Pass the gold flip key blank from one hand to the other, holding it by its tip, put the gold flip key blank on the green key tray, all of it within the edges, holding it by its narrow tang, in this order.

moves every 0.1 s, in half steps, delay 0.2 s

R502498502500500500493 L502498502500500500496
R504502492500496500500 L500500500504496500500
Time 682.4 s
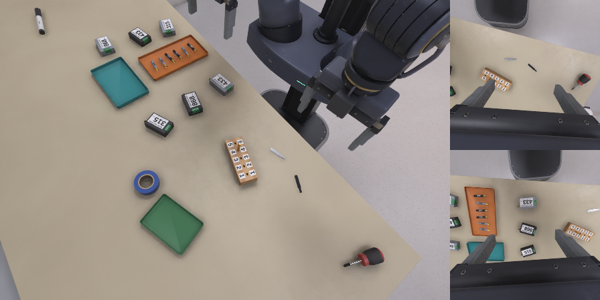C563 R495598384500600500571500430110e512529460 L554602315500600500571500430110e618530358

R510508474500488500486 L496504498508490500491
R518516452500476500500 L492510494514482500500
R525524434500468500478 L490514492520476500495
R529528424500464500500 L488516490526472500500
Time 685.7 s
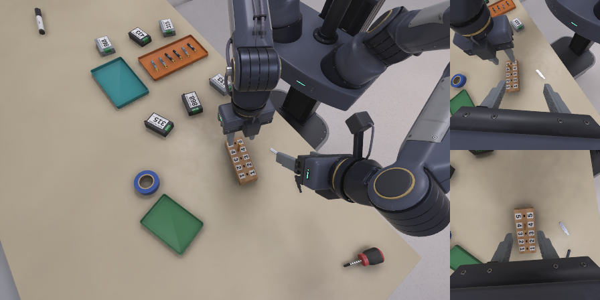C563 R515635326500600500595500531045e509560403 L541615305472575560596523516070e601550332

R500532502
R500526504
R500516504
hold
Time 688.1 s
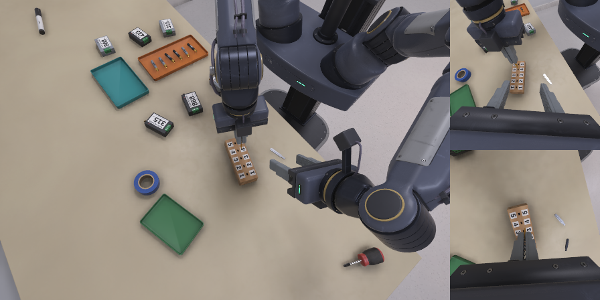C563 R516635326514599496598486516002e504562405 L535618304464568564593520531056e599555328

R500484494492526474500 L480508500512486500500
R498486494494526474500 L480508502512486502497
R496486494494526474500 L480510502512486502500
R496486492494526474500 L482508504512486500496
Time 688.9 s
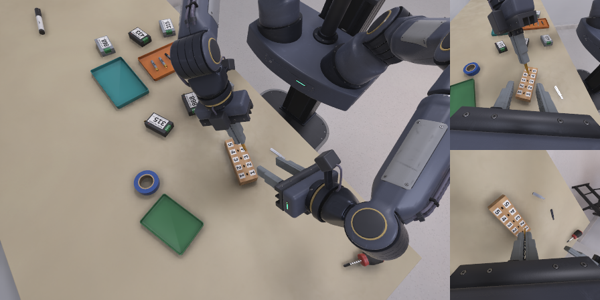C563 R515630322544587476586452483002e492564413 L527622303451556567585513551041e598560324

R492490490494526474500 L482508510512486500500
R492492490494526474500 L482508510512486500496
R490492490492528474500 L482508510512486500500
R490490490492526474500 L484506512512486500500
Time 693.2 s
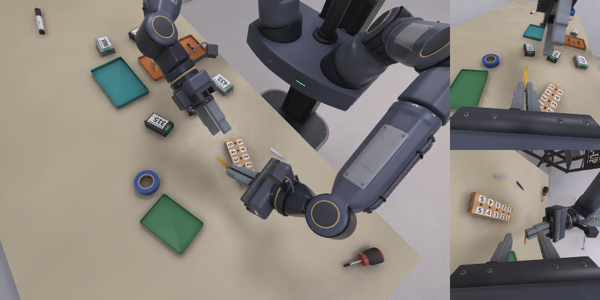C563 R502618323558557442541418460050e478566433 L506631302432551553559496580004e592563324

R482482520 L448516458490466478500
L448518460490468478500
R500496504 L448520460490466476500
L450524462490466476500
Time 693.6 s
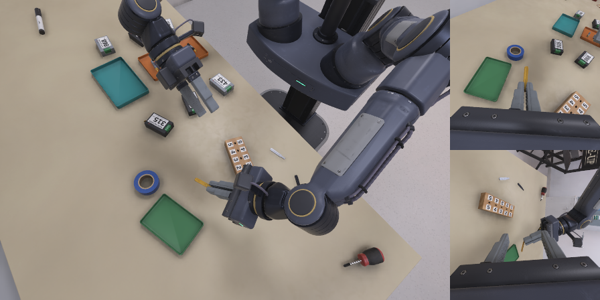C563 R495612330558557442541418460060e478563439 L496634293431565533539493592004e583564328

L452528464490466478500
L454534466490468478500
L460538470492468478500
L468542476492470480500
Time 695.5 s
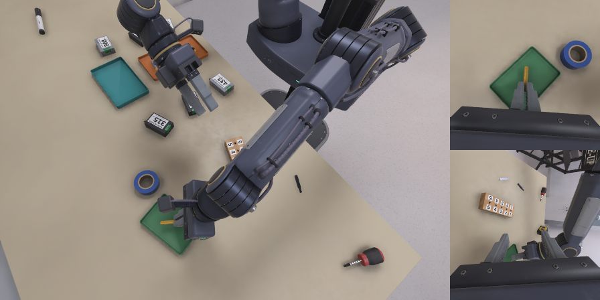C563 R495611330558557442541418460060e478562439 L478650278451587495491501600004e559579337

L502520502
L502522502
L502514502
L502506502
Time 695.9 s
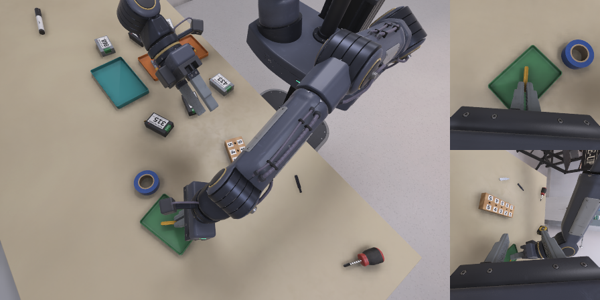C563 R495611330558557442541418460060e478562439 L478653278450587495490500600004e559580337

hold
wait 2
L502498500500500500513
hold
hold
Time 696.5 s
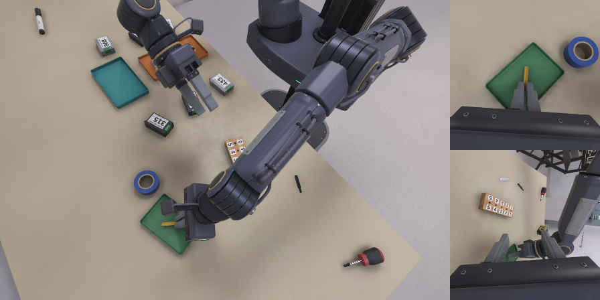C563 R495611330558557442541418460060e478562439 L478655279450587495490500600004e558581337

hold
hold
hold
L504488502
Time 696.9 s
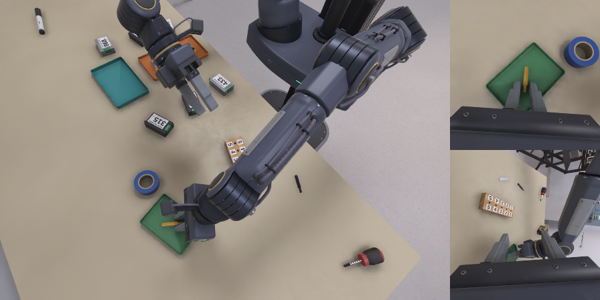C563 R495611330558557442541418460060e478562439 L478655278450587495490500600017e558582337

L504470504
L510444504500500500540
L518422508500500500540
L532412510500500500540
L542416514500500500540
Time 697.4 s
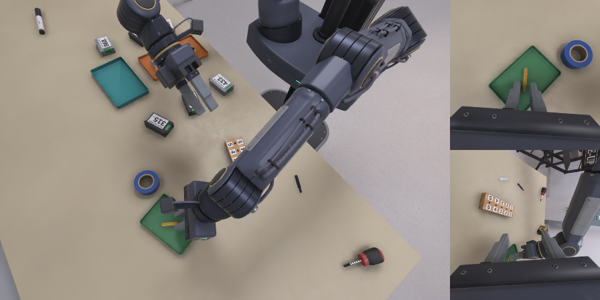C563 R495611330558557442541418460060e478562439 L478650279450587495490500600017e559578337

L546430514500500500532
L538450512
R500500500 L526470508
hold
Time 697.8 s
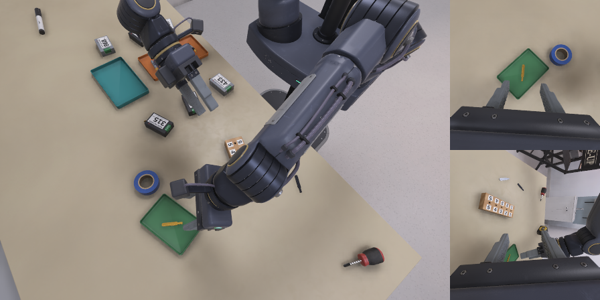C563 R495611330558557442541418460060e478562439 L486633281450586495490500599057e566563341

hold
hold
hold
hold
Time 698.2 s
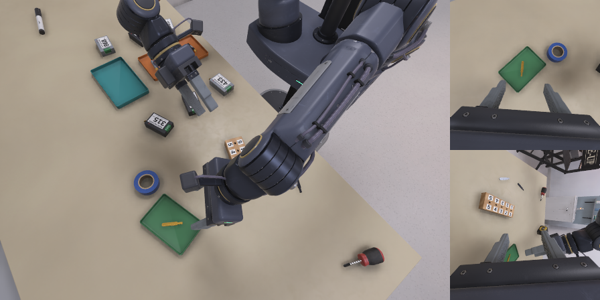C563 R495612330558557442541418460060e478563439 L489630282450586495490500600070e568559342

hold
hold
hold
hold
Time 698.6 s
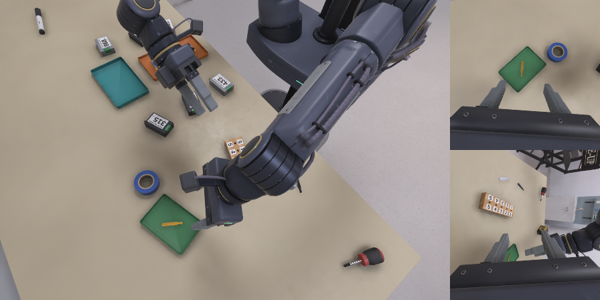C563 R495611330558557442541418460060e478563439 L489630282450587495490500600070e568559342

hold
hold
hold
hold
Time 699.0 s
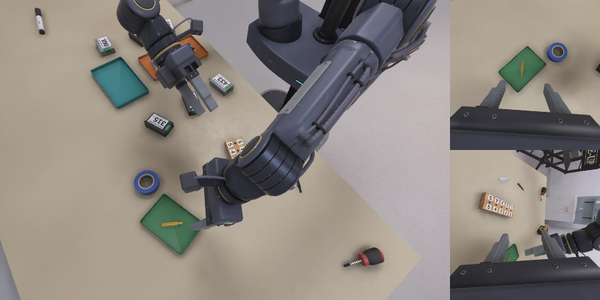C563 R495611330558557442541418460060e478563439 L489630282450587495490500600070e568559342

done
